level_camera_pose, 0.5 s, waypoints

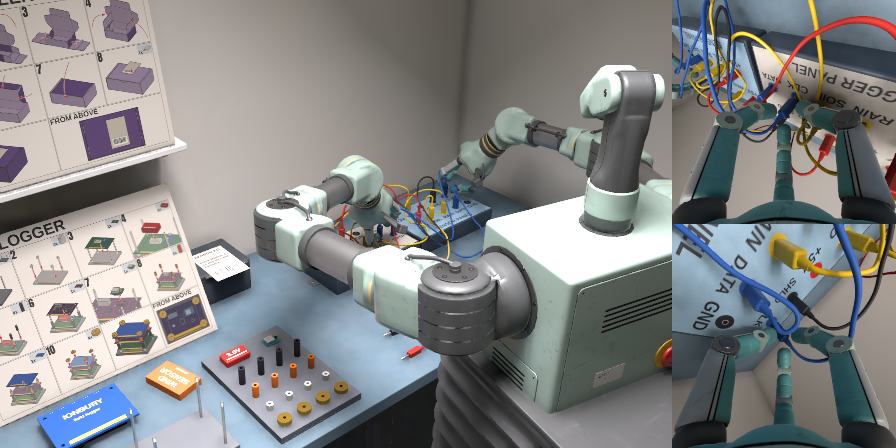R 278 823 1679, -51 77 38, -63 -63 44, 20, tips 0 -18 147, 16 9 146, -15 9 147. L 94 822 1462, 21 77 60, -23 64 -73, 24, tips 0 24 148, 16 -9 147, -16 -9 147. Base. Camera 910, 0 49 87, 100 0 0
R570706670449577538437437544020t500500500i500500500m500500500 L524706615521577560477564427024t500500500i500500500m500500500 B500500500

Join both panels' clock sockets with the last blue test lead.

R569704670449577538437437544009t500507500i495496500m505496500 L524704616521577560477564427008t500487499i494504500m506504500
